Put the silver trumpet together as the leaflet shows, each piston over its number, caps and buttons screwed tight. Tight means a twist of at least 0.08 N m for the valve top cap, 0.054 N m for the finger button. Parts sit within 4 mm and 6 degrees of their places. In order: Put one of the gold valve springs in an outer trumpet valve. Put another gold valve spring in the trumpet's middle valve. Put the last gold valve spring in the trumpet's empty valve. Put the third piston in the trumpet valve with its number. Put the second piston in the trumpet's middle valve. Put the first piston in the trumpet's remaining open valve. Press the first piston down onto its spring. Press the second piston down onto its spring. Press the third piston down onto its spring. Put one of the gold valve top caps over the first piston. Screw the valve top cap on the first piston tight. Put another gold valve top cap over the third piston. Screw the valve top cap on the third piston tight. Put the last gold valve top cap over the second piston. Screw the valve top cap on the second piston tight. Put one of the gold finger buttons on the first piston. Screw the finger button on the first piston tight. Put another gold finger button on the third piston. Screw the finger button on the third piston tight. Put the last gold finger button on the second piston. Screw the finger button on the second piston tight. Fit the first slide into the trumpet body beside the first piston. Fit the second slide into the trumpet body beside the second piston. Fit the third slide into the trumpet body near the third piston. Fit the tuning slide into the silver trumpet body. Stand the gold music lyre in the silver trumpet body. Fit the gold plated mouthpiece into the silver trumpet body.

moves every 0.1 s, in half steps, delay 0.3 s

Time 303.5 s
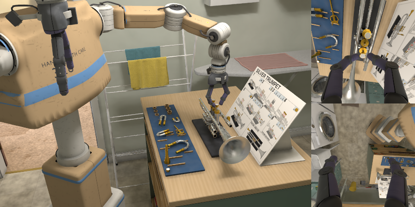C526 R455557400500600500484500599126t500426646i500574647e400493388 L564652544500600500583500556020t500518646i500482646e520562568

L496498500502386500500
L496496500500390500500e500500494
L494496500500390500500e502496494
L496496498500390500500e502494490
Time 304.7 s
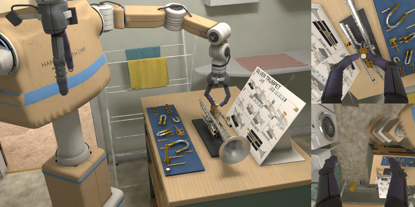C526 R455557400500600500484500599126t500426646i500574647e400493388 L564652544499600500400499494020t500518646i500482646e520563567

L496502498502490498500
L496498498500512498500t500496500
L496496500500552500500t500496499i500507498e500488494
L496496500500590500500t500487494i500521491
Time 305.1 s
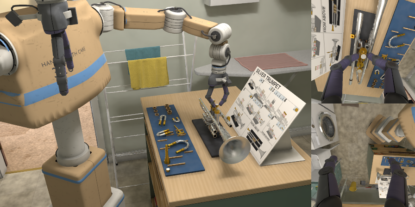C526 R455557400500600500484500599126t500426646i500574647e400493388 L564653544499600500409500459016t500516646i500484646e520565567

L496496500500610500500t500479489i500531482
L496496500500612500500t500481490i500528485
L496496500500614500500t500481491i500526486
L496496500500612500500t500482492i500525487e504480490
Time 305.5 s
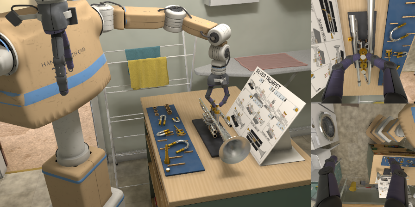C526 R455557400500600500484500599126t500426646i500574647e400493388 L564653544500600500401500515010t500514645i500487646e520563567

L496496500500612500500
L496494500500612500500t500483492
L496496500500610500500
L496496500500610500500i500524488
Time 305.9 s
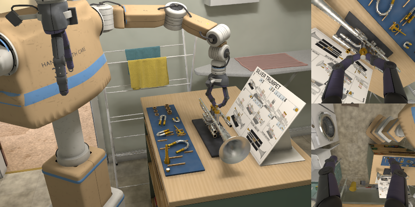C526 R455557400500600500483500599126t500426646i500574647e400493389 L564654544500600500446500584010t500513645i500487645e520559567

L496496500500614500500t500484493
L496496498500612500500i500523489e502498490
L496496498500614500500e502504492
L496496500500614500500e500506494
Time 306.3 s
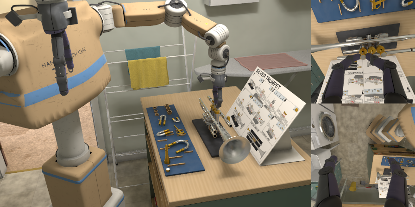C526 R455557400500600500484500599126t500426646i500574647e400493389 L563653544500600500514500599010t500513645i500487645e521556566

L496496500500612500500
L496496500500614498500e500502498
L496496498500612498500t500485493i500522490
L496496500500610500500e504504494
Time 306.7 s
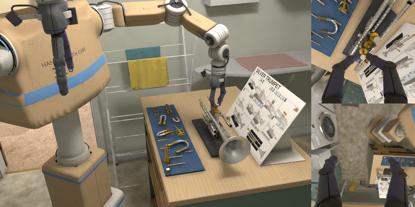C526 R455557400500600500484500599126t500426646i500574647e400493388 L563653544500600500589500546010t500513645i500487646e521556566

L496496498500614500500i500521490
L496496500500610500500e504504494
L496494500500614500500e502506494
L496496500500614500500
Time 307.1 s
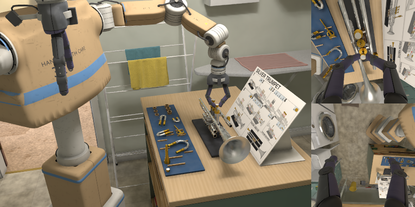C526 R455557400500600500484500599126t500426646i500574647e400493388 L563654544500600500597500476010t500513645i500487646e521556566

L496496498500612498500e502502496
L496494498500612498500e500506498
L496496500500610500500
L496496500500604500500
